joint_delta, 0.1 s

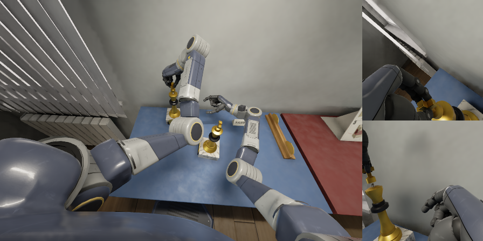R joints -10 41 26 49 64 -77 -39, 611 5 959, -17 85 -50, 84 39 38, 39, tips 15 9 124, 15 84 125, 7 43 74, -10 40 66, -21 39 60. L joints -30 70 36 57 -78 -105 65, 603 205 1073, 0 3 -100, -11 -99 -3, 7, tips 15 -35 124, 24 -57 125, 7 -57 125, -10 -42 56, -22 -41 51. Torso joints 622. Base. Head 16 53. Camera 106 19 1474, 57 16 -81, 27 -96 0

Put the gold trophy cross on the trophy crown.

R500500500500500500500499t500500500i500500500m500500500l500500499 L498492500501502502505493t502486495i499507497m500506497r500500500l500500500 B500500500
